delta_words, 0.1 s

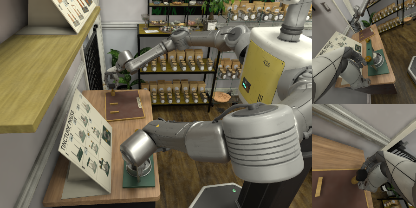R -267 756 1333, 0 100 0, -91 0 42, 37, tips 14 25 134, 26 78 135, 6 78 135, -11 43 67. L -51 650 570, 8 100 5, 40 1 -92, 44, tips 14 -21 134, 26 -81 135, 7 -81 135, -11 -44 72. Base. Camera 1600, 1 56 83, 100 -2 0

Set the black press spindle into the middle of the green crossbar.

R right 5 up 34 ccw 1 close 15t501520495i499488498m500490497r500500497 L right 1 down 3 tipaway 2 ccw 4 tipright 1 open 1t500500500i500500500r500500499 B500500500
